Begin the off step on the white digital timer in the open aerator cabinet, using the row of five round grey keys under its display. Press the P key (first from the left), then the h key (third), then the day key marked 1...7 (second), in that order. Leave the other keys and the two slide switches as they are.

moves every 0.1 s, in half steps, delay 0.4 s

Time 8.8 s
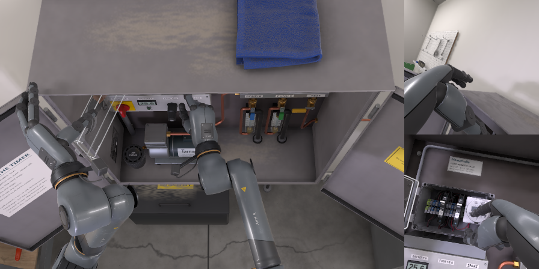C568 R475771375455555570521430568004t525551617i529603624m506540565r487538559e527765243 L423693340510531595588541477096t517513622i529394624m506393625r482393621e412773272

R501502462
R502498460
R501496473
hold
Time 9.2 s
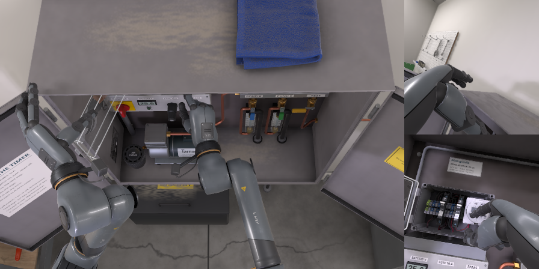C568 R475771374455555570521430568005t525551617i529605624m506540565r487538559e526765243 L423693340510531595588541477096t517513622i529394624m506393625r482393621e412773272

hold
hold
hold
R501498487t498489503i499492502m500498509r500497509
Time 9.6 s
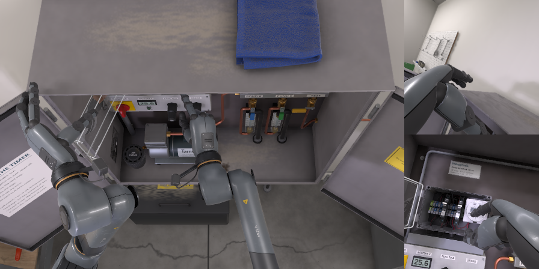C568 R475771367455555570521430568005t525551617i529606624m506540565r487538559e527772237 L423693339510530595588541478096t517513622i529394624m506393625r482393621e412773272

R500498471t493464506i498480501m500517547r500512546
R501498449t492455506i499488501m500551558r497552560
R503498429t494458503i500501499m500556543r496560546
R506498421t497470499i501513499m500546513r496552516e496556427
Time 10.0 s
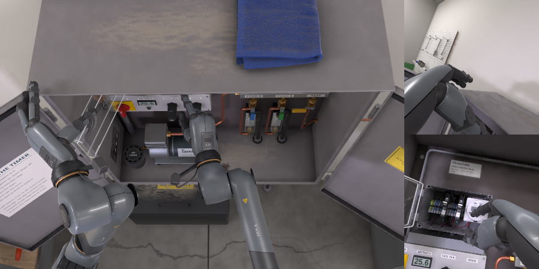C568 R475771368455556570521431569006t525551617i529606624m506540565r487538559e527772237 L423693340510531595588541477096t517513622i529394624m506393625r482393621e412773272

R508498420t499480497i501511499m500527501r498526501
R510500419t500488498r499512499
R511500421i500505499r499508499
R512500429
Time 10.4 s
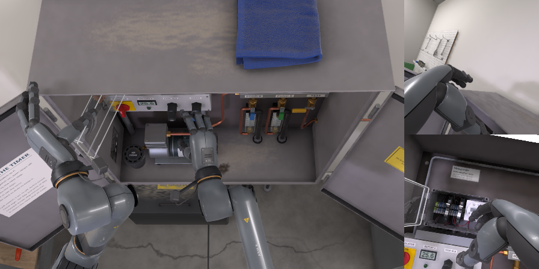C568 R475771356455556570521430569071t517503625i528594625m506587625r484586622e527781228 L423693340510531595588541477096t517513622i529394624m506393625r482393621e412773272

R513500440
R510502458
R507502475
R503500488
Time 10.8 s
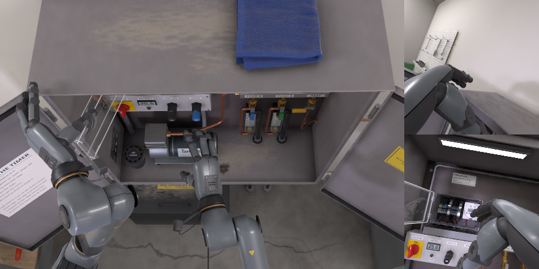C568 R477771338455555570522430569096t517487622i529606624m506607625r482606621e528790212 L423693340510531595588541477096t517513622i529394624m506393625r482393621e412773272

hold
hold
hold
hold
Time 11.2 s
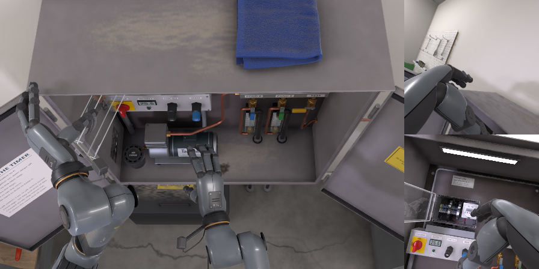C568 R479771330455556570521430569096t517487622i529607623m506607625r482607621e530793204 L423693340510531595588541477096t517513622i529394624m506393625r482393621e412773272

hold
R501500502
hold
hold
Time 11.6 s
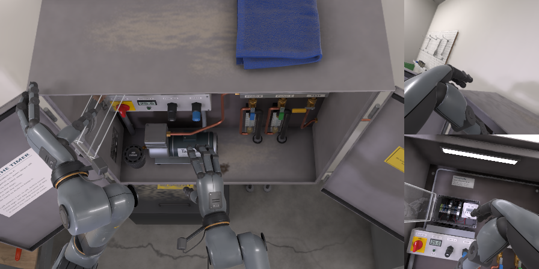C568 R479771330455556570521431569096t517487622i529607623m506607625r482607621e530793203 L423693340510531595588541477096t517513622i529394624m506393625r482393621e412773272

hold
hold
hold
hold
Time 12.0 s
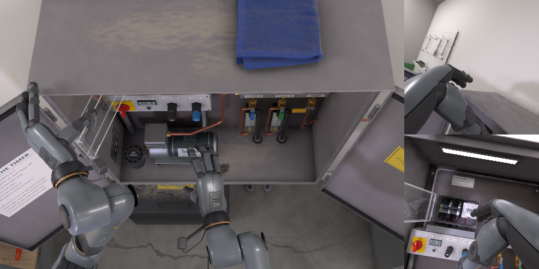C568 R479771330455556570521431569096t517487622i529607623m506607625r482607621e530793203 L423693340510531595588541477096t517513622i529394624m506393625r482393621e412773272

hold
hold
hold
hold
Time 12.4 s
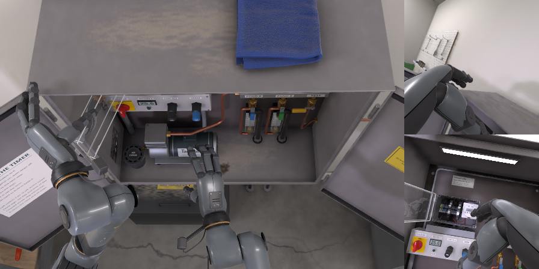C568 R479771330455556570521431569096t517487622i529607623m506607625r482607621e530793203 L423693340510531595588541477096t517513622i529394624m506393625r482393621e412773272

hold
hold
hold
hold
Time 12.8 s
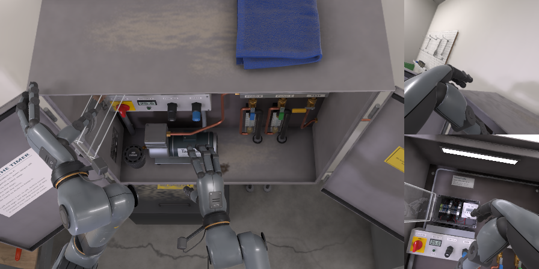C568 R479771330455556570521431569096t517487622i529607623m506607625r482607621e530793203 L423693340510531595588541477096t517513622i529394624m506393625r482393621e412773272

hold
hold
hold
hold
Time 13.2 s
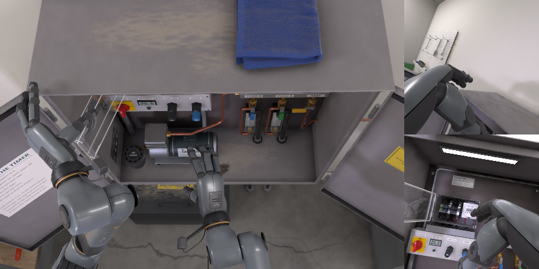C568 R479771330455556570521431569096t517487622i529607623m506607625r482607621e530793203 L423693340510531595588541477096t517513622i529394624m506393625r482393621e412773272

done
